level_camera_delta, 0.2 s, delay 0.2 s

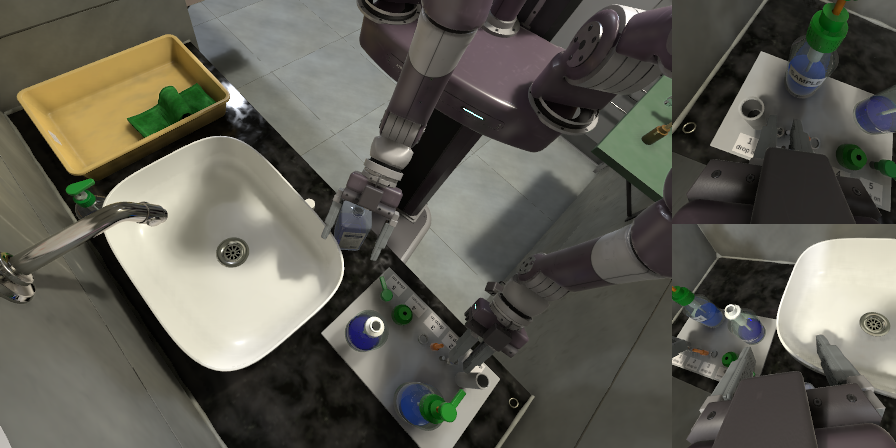R 98 549 217, -29 66 -69, -92 0 39, 88. L 330 647 19, -40 72 -56, -82 0 58, 21. Base. Camera 1476, 11 90 41, 99 -13 0

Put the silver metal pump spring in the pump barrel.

R500500500 L500514496500500500500 B500500500
